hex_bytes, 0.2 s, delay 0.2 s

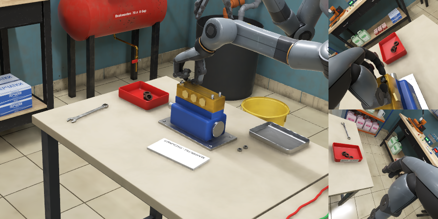R 208 524 1914, 0 100 0, -100 0 3, 96, tips 17 -13 122, 29 106 123, 6 107 125, -18 107 121. L 111 648 1576, 2 100 0, 80 -1 -59, 8, tips 17 -29 108, 25 -64 109, 6 -44 75, -13 -40 67. Base. Camera 787, 2 43 90, 100 -5 0

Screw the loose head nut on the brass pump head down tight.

8008008008008008000008008008008008008008008008008008008007F98098007FF813332FFF8007ED8017FC82D802800800800800800800800800800
